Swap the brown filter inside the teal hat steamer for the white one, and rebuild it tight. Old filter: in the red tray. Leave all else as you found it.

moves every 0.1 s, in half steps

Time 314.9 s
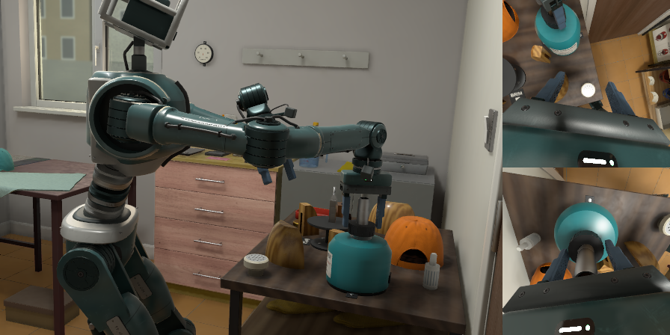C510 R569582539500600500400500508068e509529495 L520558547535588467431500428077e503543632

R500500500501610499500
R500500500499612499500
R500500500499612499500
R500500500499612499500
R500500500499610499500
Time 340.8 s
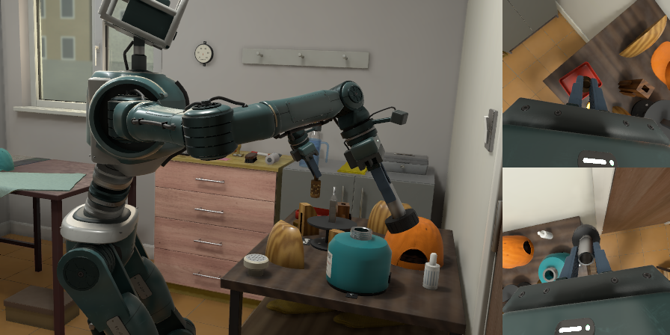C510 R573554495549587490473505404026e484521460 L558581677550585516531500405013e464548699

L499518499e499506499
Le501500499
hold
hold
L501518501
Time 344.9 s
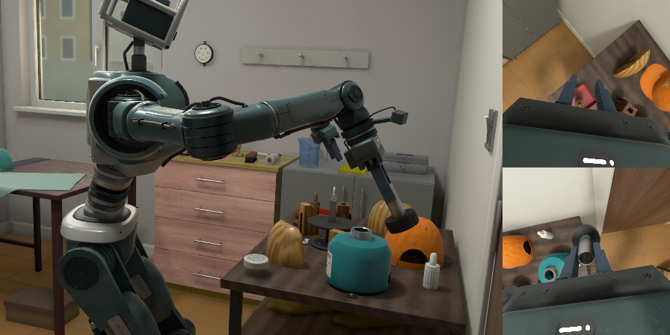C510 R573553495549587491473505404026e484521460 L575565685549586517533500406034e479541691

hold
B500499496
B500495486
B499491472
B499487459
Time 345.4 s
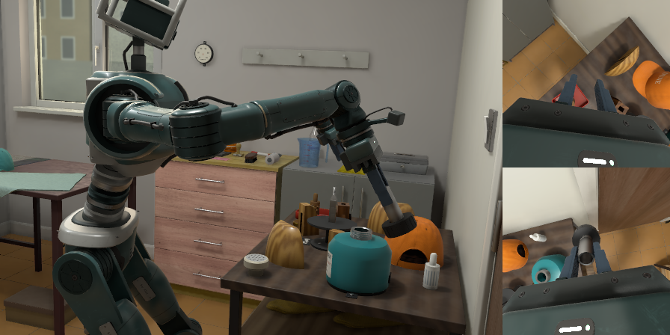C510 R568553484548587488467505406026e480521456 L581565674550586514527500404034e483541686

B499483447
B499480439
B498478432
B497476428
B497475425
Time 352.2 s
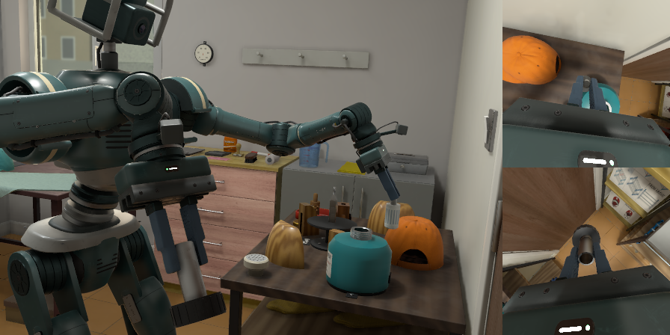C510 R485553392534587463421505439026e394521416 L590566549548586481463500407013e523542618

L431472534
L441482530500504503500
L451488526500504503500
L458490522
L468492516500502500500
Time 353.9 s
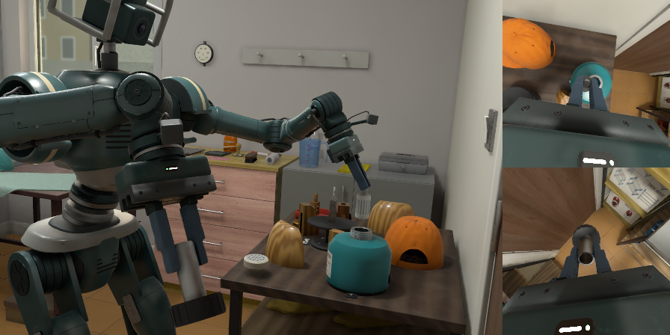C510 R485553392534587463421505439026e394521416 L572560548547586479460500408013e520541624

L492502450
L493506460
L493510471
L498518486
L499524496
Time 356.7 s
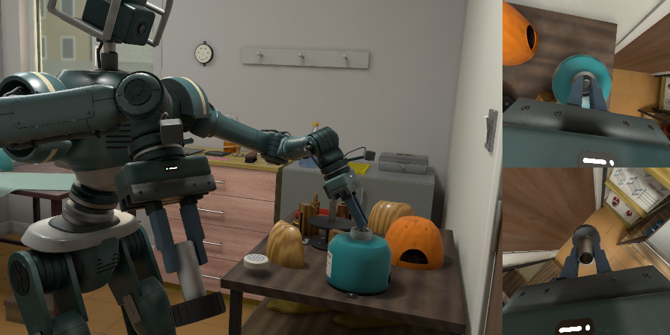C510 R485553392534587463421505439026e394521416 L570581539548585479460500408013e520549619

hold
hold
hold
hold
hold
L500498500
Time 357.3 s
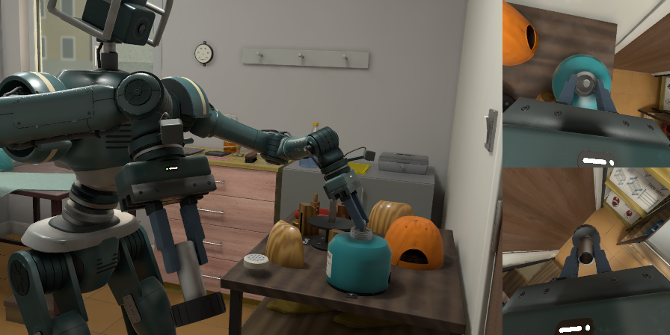C510 R485553392534587463421505439026e394521416 L570581539548585479460500408034e520549619

L500492500501500501500
L499482499501502501500
L493466493500504500500
L479454484500508500500
L455462466501516501500
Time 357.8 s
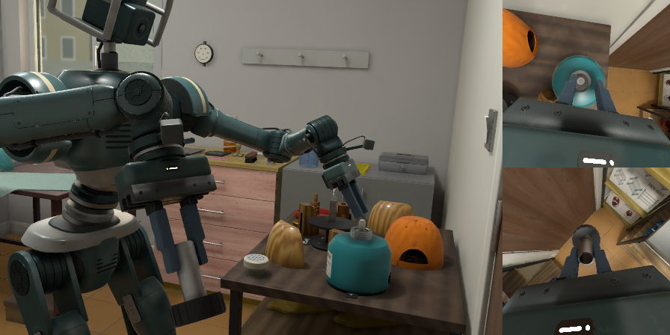C510 R485553392534587463421505439026e394521416 L567573536546586477456500410034e521547618

L433476448501526501500
L419486439501532501500
L415488434500534500500
L411490433501534501500
L412492434501534501500
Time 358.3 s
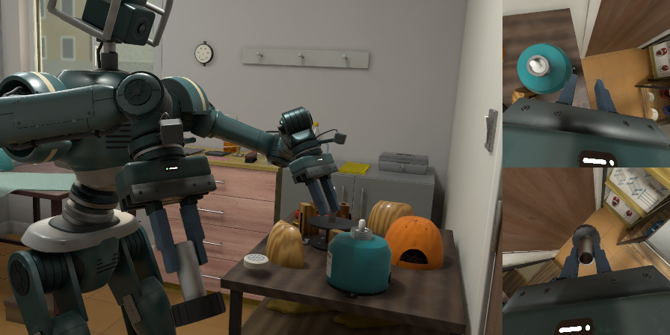C510 R485553392534587463421505439026e394521416 L545569519537586466431501427034e524549609

L412490434501534501500
L413488436501534501500
L413490436500534503500
L420490440500530503500
L430492448500526500500
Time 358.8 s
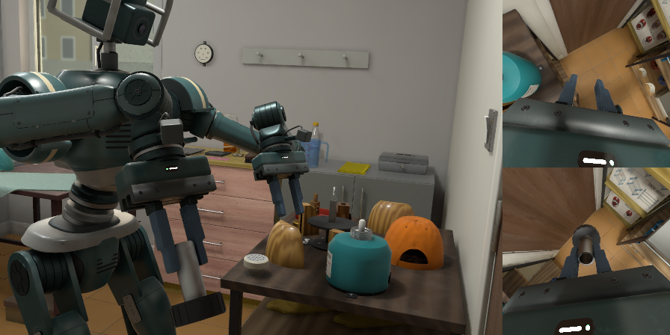C510 R485553392534587463421505439026e394521416 L525567503525587458414500449034e525550592

L441492457500524500500
L446494463501522501500
L457494469501516501500
L475498482500508500500
hold
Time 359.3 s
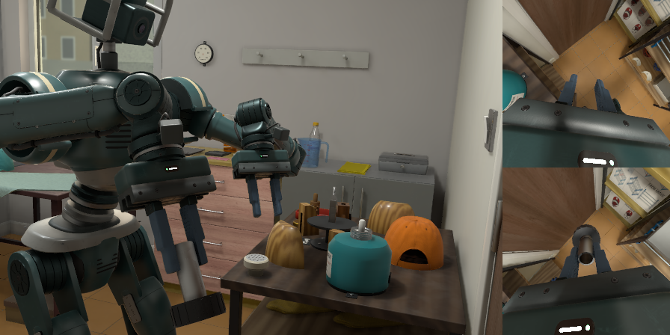C510 R485553392534587463421505439026e394521416 L512565494518587455407501464034e525550582

hold
hold
hold
B500500501
B500503508
B500507519
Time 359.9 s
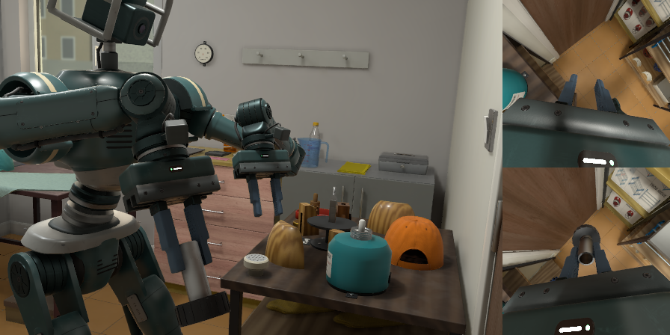C510 R488554393534587464422505438026e395521417 L513565496519587455407501463034e525550583

B500511533
B500515545
B500519556
B500522564
B499523570
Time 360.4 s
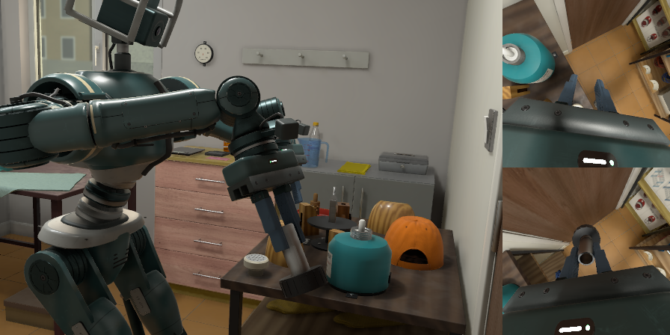C510 R522554420541587471435505424026e423521423 L527565525527587460416500445034e522550610

B499525575
B499525576
B499525575
B499524571
L499498499 B500522565
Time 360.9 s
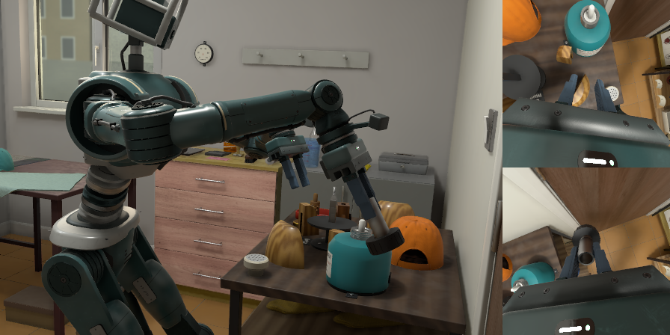C510 R556554463546587482456505410026e463521443 L534565566536587467433500426034e506550650

B500519558
B500516547
B500512535
B500507523
B500503510
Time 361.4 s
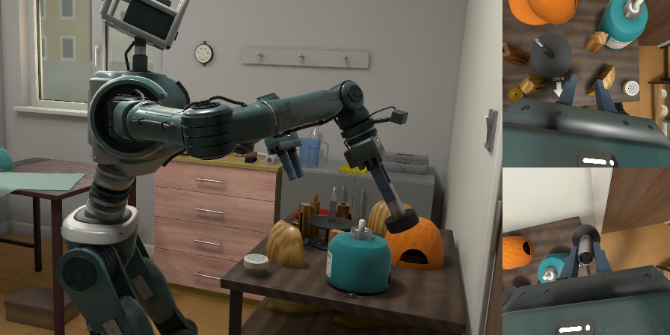C510 R573553495549587490472505404026e484521460 L534565593541587474446500416034e493550671

hold
hold
hold
hold
R498500521500492506500 L494498481500502500500
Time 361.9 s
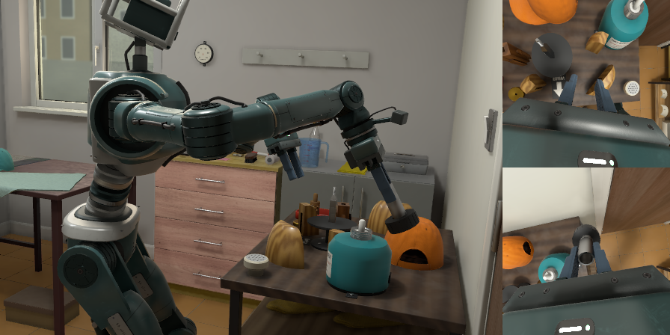C510 R573553494549587490472505404026e484521460 L534565593541587474446500416034e492550671

R497504541499486514500 L489494461500504500500
R498504557498482518500 L482492446500506500500
R496506564498478521500 L479490433500508500500
R495506565499476523500 L476486418500510500500
R496506566498476524500 L471486407500512500500
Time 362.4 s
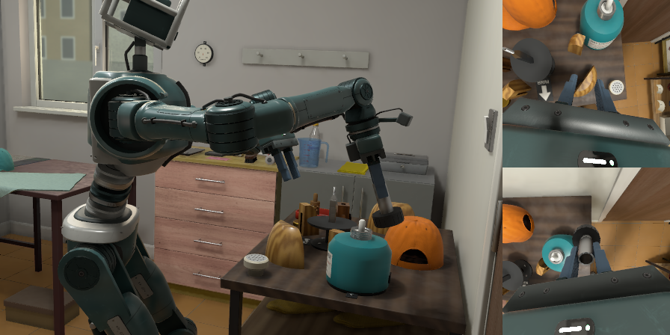C510 R571555511532595497491500400026e493519469 L529562574539588471440500420034e499549658

R496504569498476524500 L469486401500514500500
R495504568499476523500 L471486407500512500500
R495504568499476523500 L473486418500510500500
R495504565498476521500 L479490433500508500500
R496504561499478520500 L484492444499508501500
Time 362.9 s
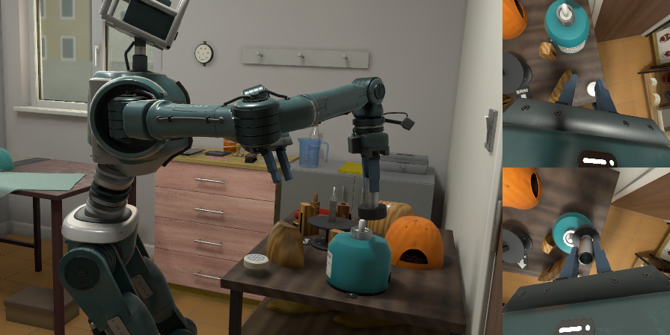C510 R570557529512599500515499401026e504518484 L522559552535588468432500426034e504544638

R495504551499482517500 L485492454499506501500
R495502545498484515500 L490496471
R496500539498486513500 L496498490499502499500
R498500524500492508500
hold
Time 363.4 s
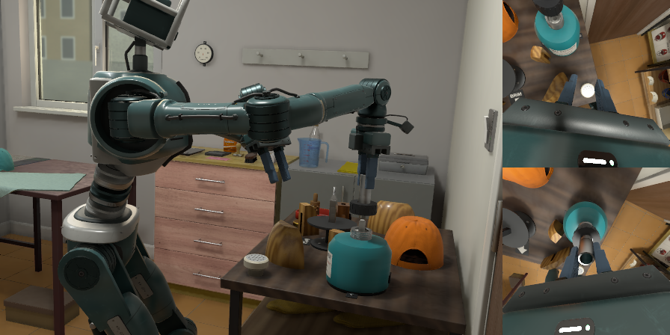C510 R569557539500600500526500403026e509517496 L521558547535588466431500428034e504543632

hold
hold
hold
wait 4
R500504503
R500512503
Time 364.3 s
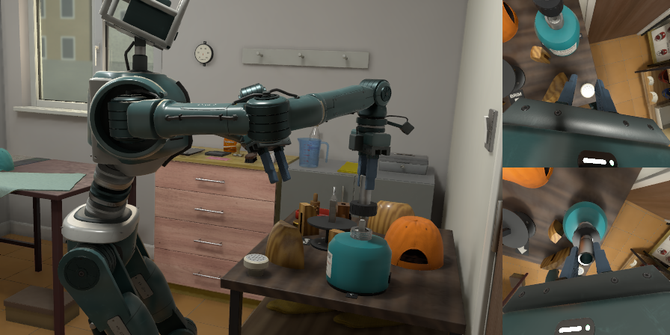C510 R569558539500600500526500403026e509517496 L521558547535588466431500428034e504543632

R499516501
R500518500
R500524500
R500530500
R500530500
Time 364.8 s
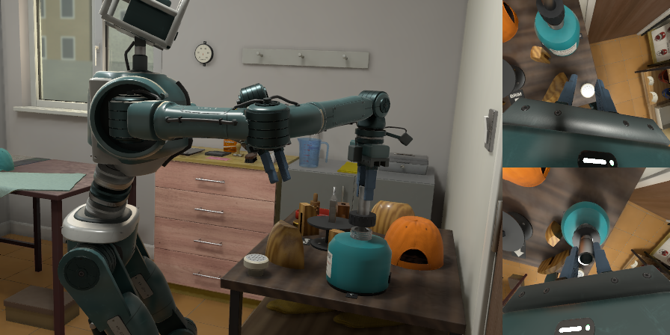C510 R569564539500600500526500403026e509520495 L521558547535588466431500428034e504543632

R500528500500498500500
R500524500500496500500
R499522501500492500500
R500520497500486500500
R500518497500484500500
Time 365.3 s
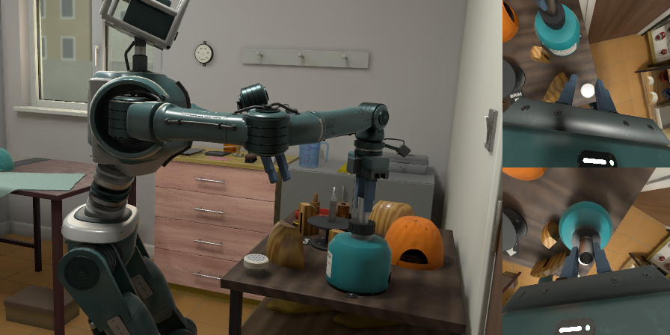C510 R569571539500600501533501406026e509523495 L521558547535588466431500428034e504543632

R500516500500482500500
R500518500499482501500
R500518500499488501500
hold
hold
R503500500500500500500
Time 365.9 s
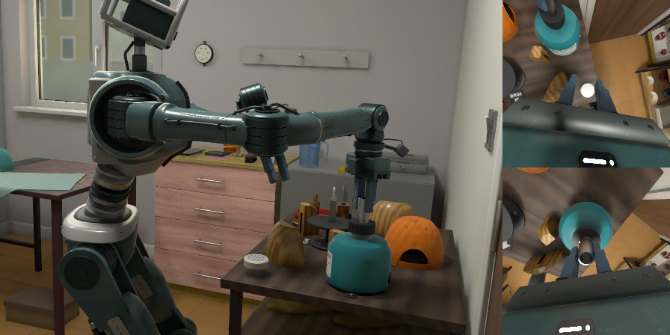C510 R569571539501600501542500409026e509524495 L520558547535587466431500428034e504543632

hold
hold
hold
R500500500500500500500
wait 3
R500500500500500500540 L500500500500500500540
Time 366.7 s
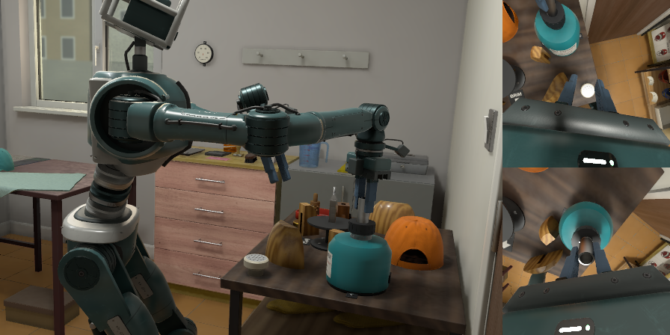C510 R569571539500600501543501409026e509524495 L521558547535588466431500428034e504543632

R500500500500500500540 L500500500500500500540
R500500500500500500540 L500500500500500500540
R500500500500500500533 L500500500500500500534
hold
hold
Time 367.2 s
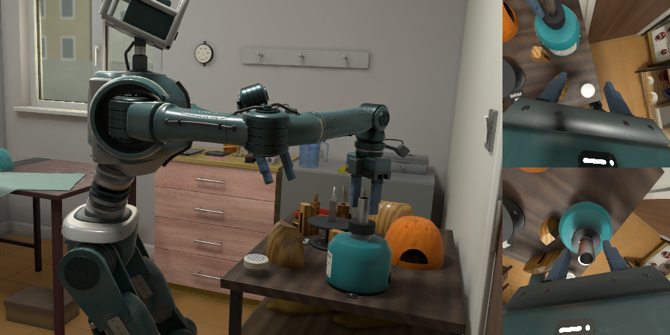C510 R569571539500600501543501409064e509524495 L521558547535588466431500428074e504543632

hold
hold
hold
R500514500499498499500
R497536500497494500500
R499546499
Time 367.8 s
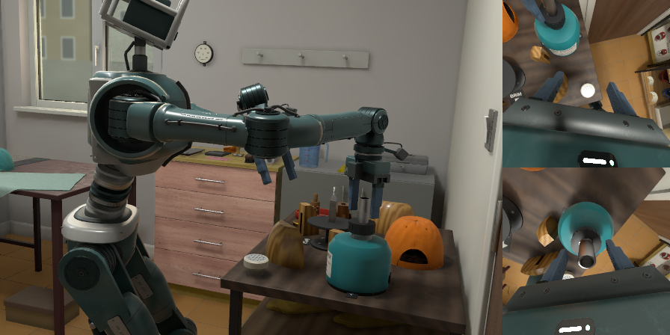C510 R569575539500600500544500410070e509525495 L521558547535588466431500428081e504543632

R500540500500498500500
R500524500
R499510499
hold
hold
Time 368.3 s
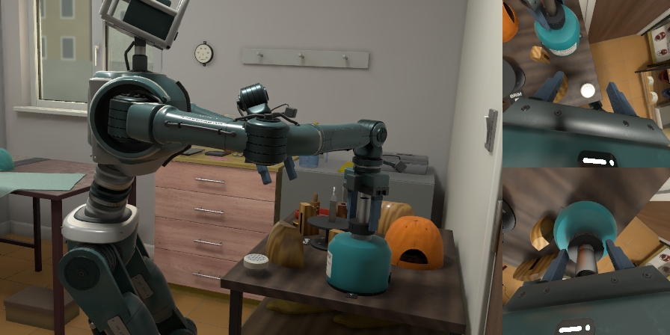C510 R569581539500600500545500411070e509528494 L521558547535588466431500428081e504543632

R501500501500500500460
R500500500500500500460
R500500500500500500460
R500500500500500500490
R500500500500500500490
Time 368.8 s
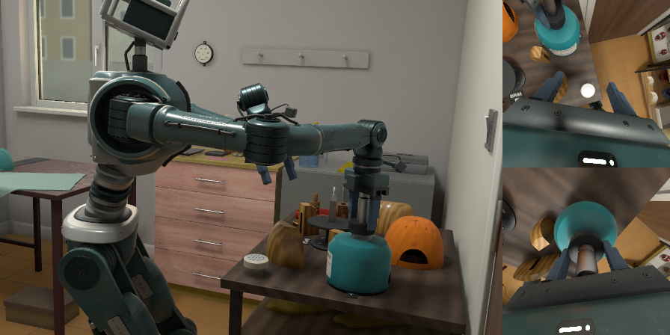C510 R569581539500600500545500411060e509528495 L521558547535588466431500428081e504543632

R500500500500528500490
R500502500499574499500
R500502500500604497500
R500502500500610497500
R500502500499610499500
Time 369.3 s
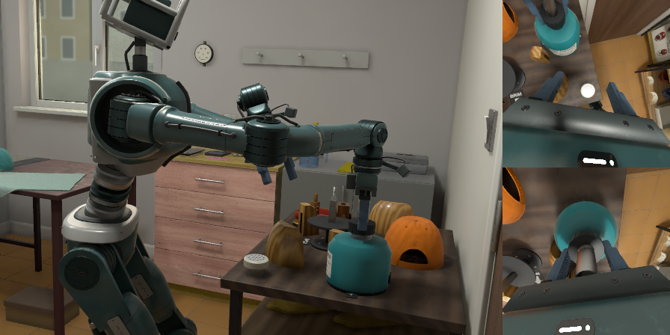C510 R569581539499600501470500405060e509528495 L521558547535588466431500428081e504543632

R500502500497612497500
R500502500497612497500
R499502499497612497500
R499502499499612499500
R499502499499612499500
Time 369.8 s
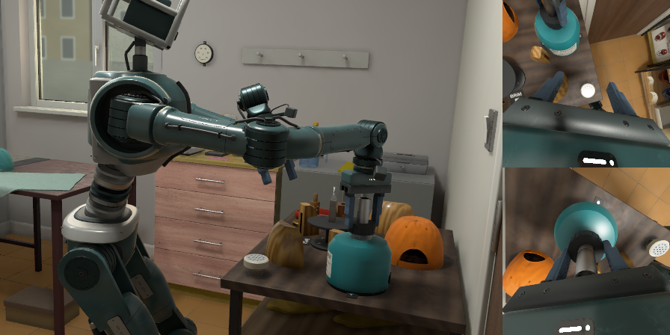C510 R569581539500600501403500477060e509530495 L521558547535588466431500428081e504543632

R499502499499614499500
R499502499497612497500
R499502499497610497500
R499502499497610497500
R499502499496612498500
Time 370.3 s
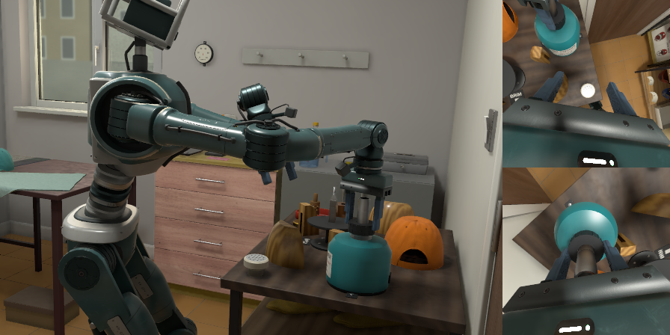C510 R569581539499600502430498572060e508531495 L521558547535588466431500428081e504543632

R499502499496612498500
R499502499496614498500
R499502499496612498500
R499502499496610498500
R499502499494612500500
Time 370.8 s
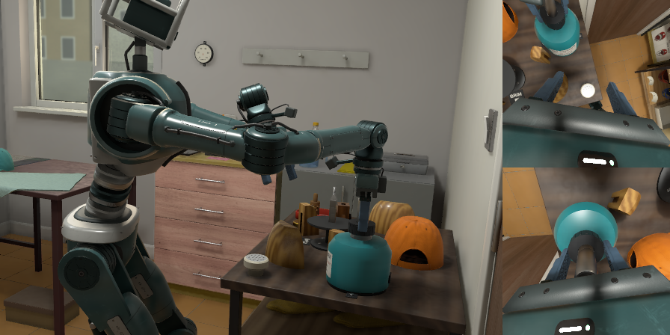C510 R569581539500600502527498596060e508532494 L521558547535588466431500428081e504543632

R499502499494610500500
R499502499494612500500
R499502499494612500500
R499502499496612501500
R499502499496612501500
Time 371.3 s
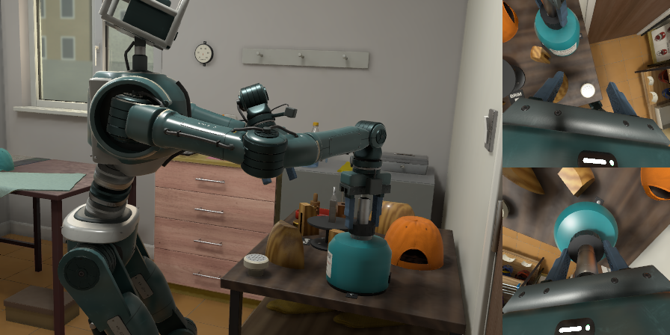C510 R569581539501600501597498525060e508534494 L521558547535588466431500428081e504543632

R500502500497612503500
R500502500499612501500
R500502500499612501500
R500502500499582501500
R500502500499540501500
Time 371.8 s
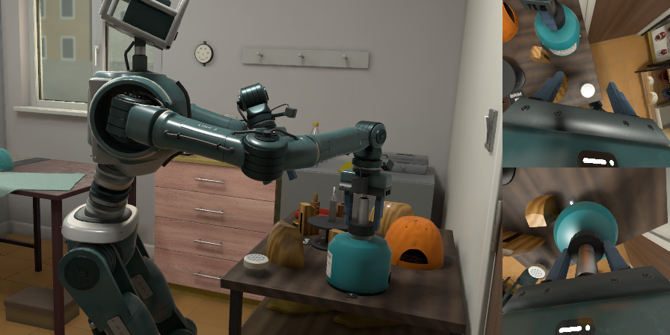C510 R569582539501600500582499443060e508536496 L521558547535588466431500428081e504543632

hold
hold
R500502500499500501510
R500502500499500501508
hold
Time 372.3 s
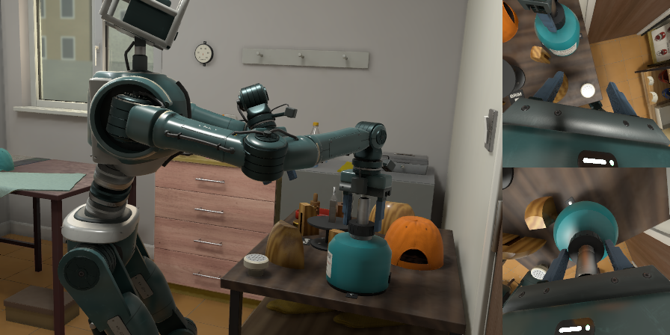C510 R569582539500600500580500440068e508536496 L521558547535588466431500428081e504543632

hold
R500498500501488501500
R500500500501448501500
R500500500500410500500
R500498500500394500500
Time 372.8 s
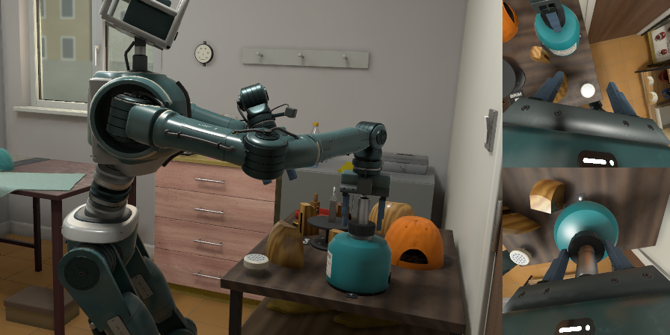C510 R569582539500600500598500482068e508535496 L521558547535588466431500428081e504543632

R500498500501390501500
R500500500500390503500
R499502499500388503500
R500500500501388501500
R501498499501388501500
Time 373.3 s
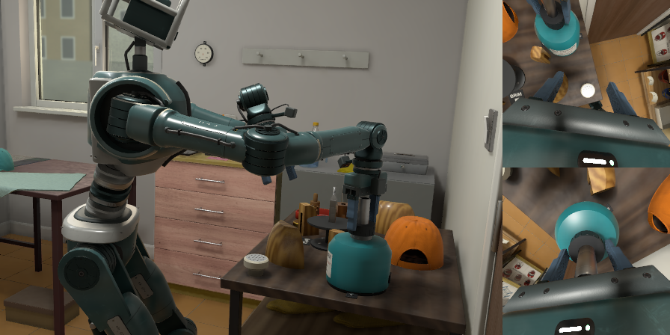C510 R569582539500600500574500567068e508533495 L521558547535588466431500428081e504543632

R500500500500386500500
R500500500500388500500
R500500500501388501500
R500500500500388503500
R500500500501388501500
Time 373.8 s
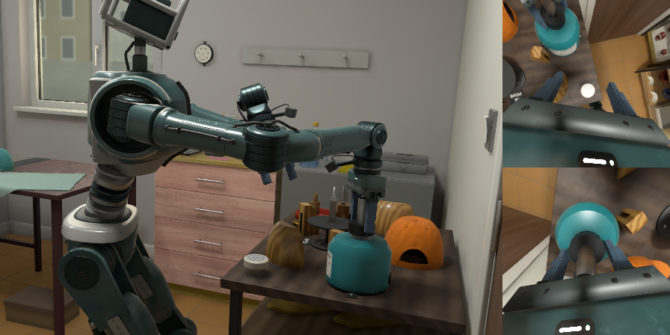C510 R569582539500600500469500595068e508531495 L521558547535588466431500428081e504543632

R500500500501388501500
R500500500500388500500
R501500501500388500500
R500500500500390503500
R500500500500388503500
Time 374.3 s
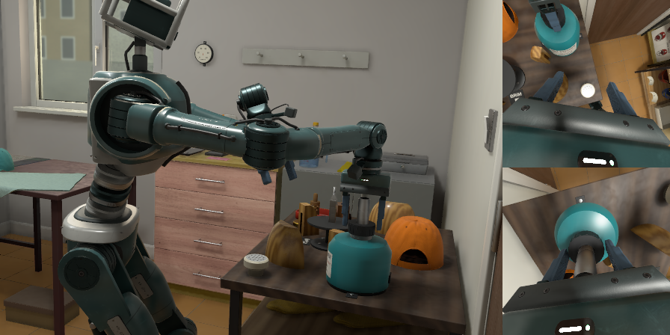C510 R569582539500600500402500521068e509530495 L521558547535588466431500428081e504543632

R500500500501390501500
R500498500501390501500
R500498500500388503500
R500500500500388503500
R500500500501388501500
